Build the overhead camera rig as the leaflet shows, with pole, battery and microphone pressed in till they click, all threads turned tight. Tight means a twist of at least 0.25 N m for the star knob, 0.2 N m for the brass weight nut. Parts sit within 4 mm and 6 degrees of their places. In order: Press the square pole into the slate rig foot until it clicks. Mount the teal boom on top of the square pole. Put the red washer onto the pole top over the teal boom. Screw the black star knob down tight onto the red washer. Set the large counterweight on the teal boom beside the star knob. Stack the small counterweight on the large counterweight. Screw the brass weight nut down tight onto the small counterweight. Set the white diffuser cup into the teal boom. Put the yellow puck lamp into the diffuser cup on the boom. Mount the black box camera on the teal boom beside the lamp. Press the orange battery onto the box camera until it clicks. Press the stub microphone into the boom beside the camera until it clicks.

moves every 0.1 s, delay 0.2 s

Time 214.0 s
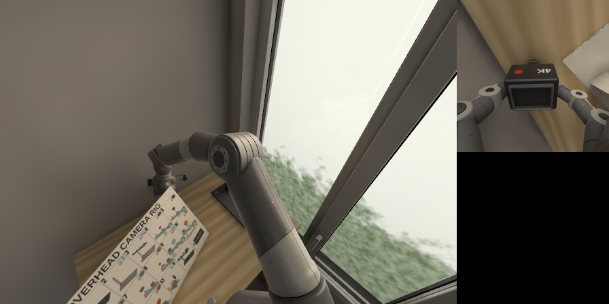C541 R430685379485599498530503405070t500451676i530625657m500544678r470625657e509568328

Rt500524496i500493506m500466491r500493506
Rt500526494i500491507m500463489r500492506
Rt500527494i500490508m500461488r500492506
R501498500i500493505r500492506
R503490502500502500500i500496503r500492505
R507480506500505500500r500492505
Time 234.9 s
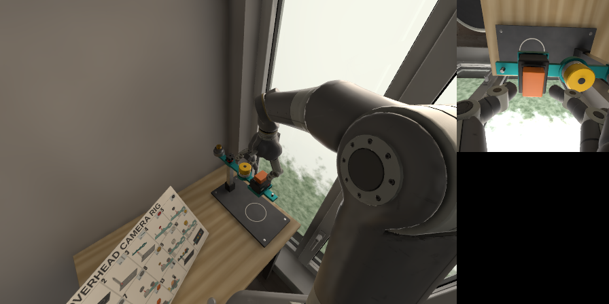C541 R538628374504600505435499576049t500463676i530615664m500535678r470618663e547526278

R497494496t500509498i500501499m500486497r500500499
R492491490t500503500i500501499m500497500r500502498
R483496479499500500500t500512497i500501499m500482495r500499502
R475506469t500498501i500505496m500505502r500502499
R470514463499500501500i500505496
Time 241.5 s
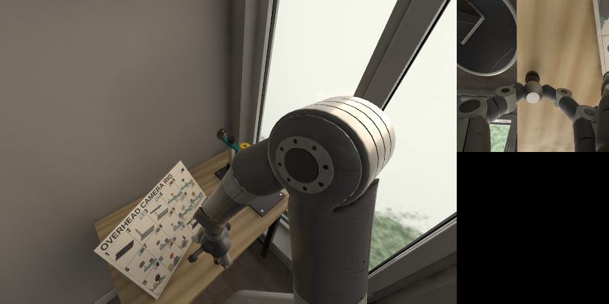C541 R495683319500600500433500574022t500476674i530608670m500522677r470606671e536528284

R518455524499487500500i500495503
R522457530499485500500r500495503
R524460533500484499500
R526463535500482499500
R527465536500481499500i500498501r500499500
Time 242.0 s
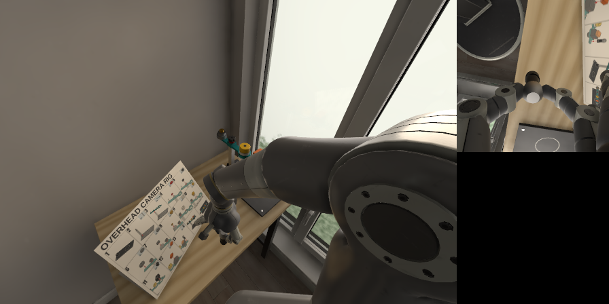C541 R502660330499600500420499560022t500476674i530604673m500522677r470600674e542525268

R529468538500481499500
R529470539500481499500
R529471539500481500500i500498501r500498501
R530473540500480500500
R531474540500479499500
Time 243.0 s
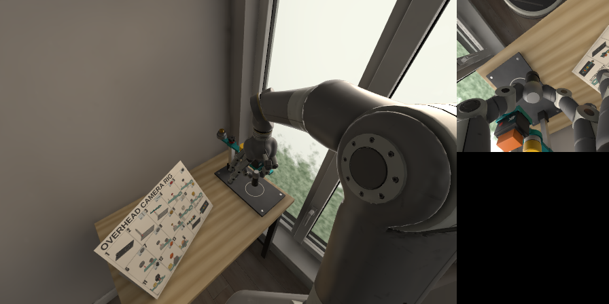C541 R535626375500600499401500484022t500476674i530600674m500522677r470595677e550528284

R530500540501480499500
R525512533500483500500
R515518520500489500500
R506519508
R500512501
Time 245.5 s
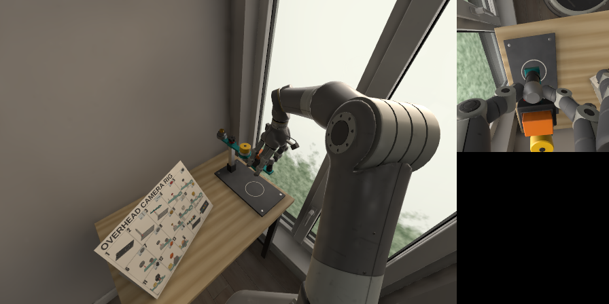C541 R551636398499600500414499448022t500476674i530600674m500522677r470595677e558537304

R501513501
R501515501
R501517501
R501517501
R500502502
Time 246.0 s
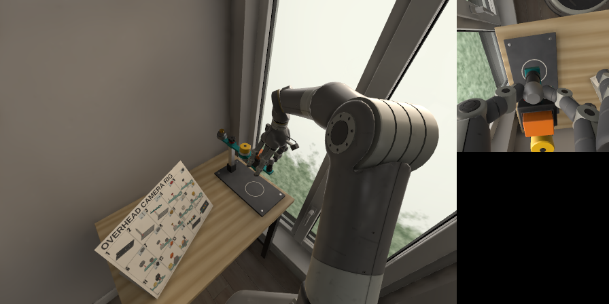C541 R551637398499600501414499448022t500477673i530600674m500522677r470595677e558537305

R500502501
hold
hold
hold
hold
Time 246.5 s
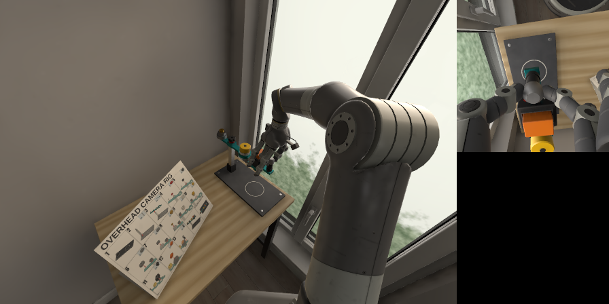C541 R551636398499600500414499448022t500477674i530600674m500522677r470595677e558537304

R500500501
hold
hold
hold
R500500500
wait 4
R501502501t500520492m500467485
R501503501t500501500m500499500
R501504501t500498500m500501500
Rt500497500m500501500
R500503500t500496500m500501500
R500500500t500491501i500507496m500508500r500508496
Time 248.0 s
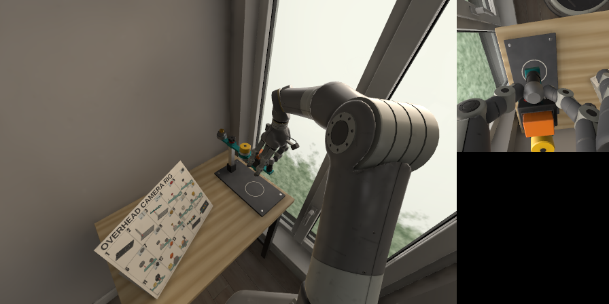C541 R552637398499600500414499448028t500475674i530600674m500525678r470595677e558537304

R500492500t500487501i500514491m500513500r500517491
R500483500t500490501i500515490m500512500r500522486
R500472500t500493501i500514490m500506500r500519487
R500465500i500512490r500513489
R500461500499500500500i500509493r500509493
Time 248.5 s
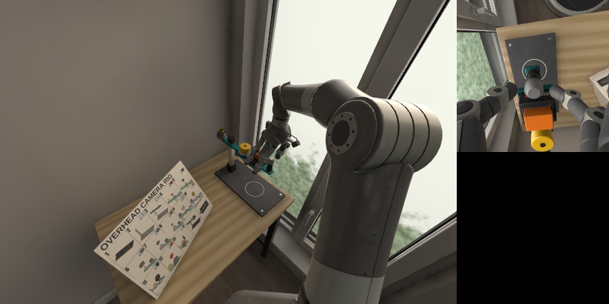C541 R552630398499600500414499448051t500463675i530615665m500538678r470615665e557536302

R500462499i500506495
R500471500r500503497
R500480500
R500490500i500501499
hold
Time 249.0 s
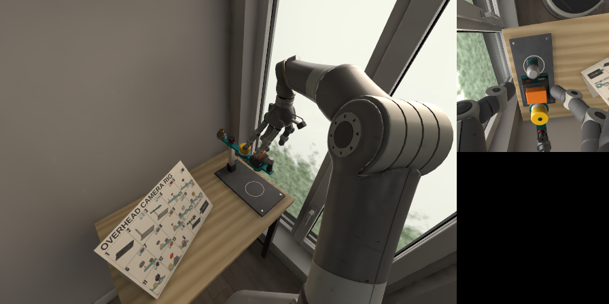C541 R552613398499600500414499448053t500462676i530623658m500538678r470624658e556535300

Ri500503497
hold
R500500500
hold
hold
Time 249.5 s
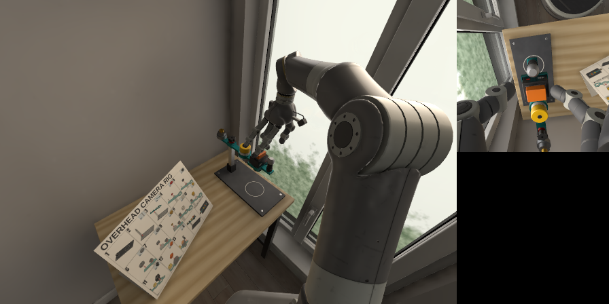C541 R551611397499600499414499448053t500462676i530622659m500538678r470624657e556535300

hold
hold
hold
hold
hold
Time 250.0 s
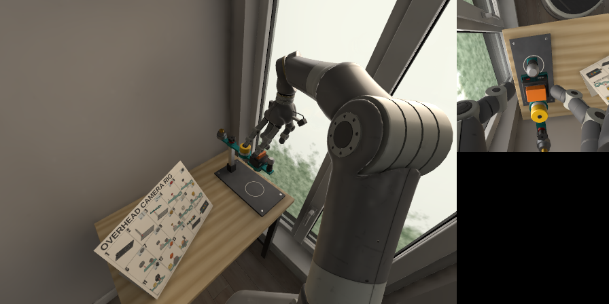C541 R551611398499600499414499448053t500462676i530622659m500538678r470624657e556535300

done
